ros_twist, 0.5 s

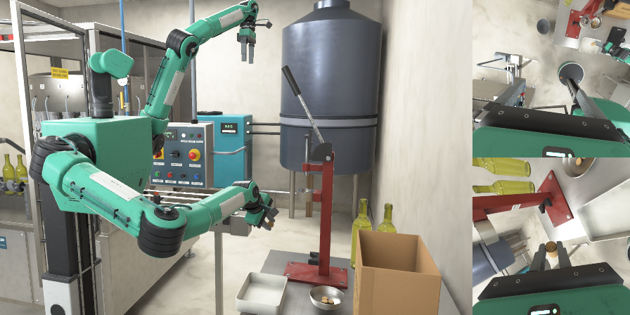R 601 162 264, 26 65 -71, -27 -66 -71, 23. L 426 522 866, 0 0 -100, 0 -100 0, 110. Camera 832 -1041 714, -28 95 -17, 96 28 0

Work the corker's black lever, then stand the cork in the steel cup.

right_twist: {linear: {x: 0.008, y: 0.059, z: 0.121}, angular: {x: -0.32, y: -0.84, z: 0.54}}
right_gripper: {position: 0.017}
left_twist: {linear: {x: 0.000, y: 0.001, z: 0.000}, angular: {x: 0.00, y: 0.00, z: 0.00}}
left_gripper: {position: 0.110}
